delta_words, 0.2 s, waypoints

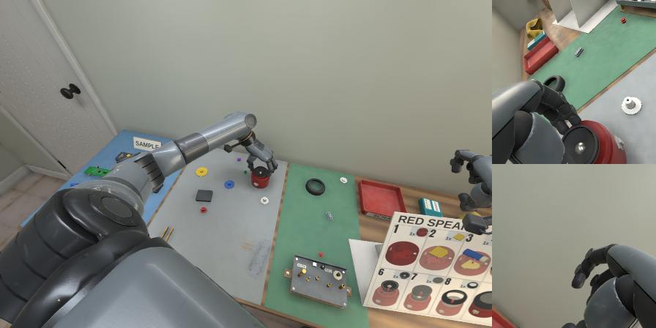R 458 352 261, 28 87 41, 19 -46 87, 26, tips 17 17 108, 27 75 109, 6 44 74, -13 40 67. L 58 620 525, 1 100 -1, -95 1 31, 50, tips 16 -12 123, 26 -79 124, 6 -79 124, -14 -43 56. Base. Camera 1516, 0 74 67, 100 0 0

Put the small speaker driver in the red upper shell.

R right 0 open 1t500500500i500500500m500500500r500500499 L down 3 tipaway 0 open 5t500501500i500496500m500496500r500500500 B500500500
